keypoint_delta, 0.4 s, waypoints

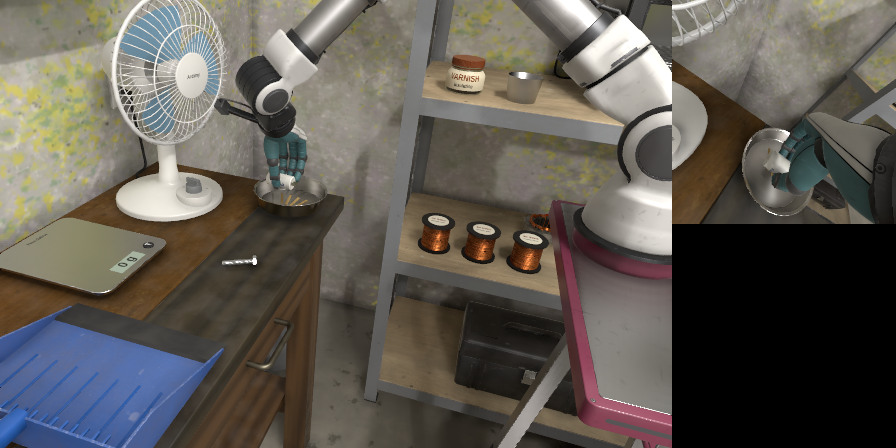R -81 413 927, 0 100 0, 29 0 96, 22, tips 15 29 124, 20 66 125, 4 65 125, -12 64 122. Camera 1250, 3 48 88, 100 -7 0

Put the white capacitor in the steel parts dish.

R499525499503500515495500486t500516495i500491498m500495498r500497499
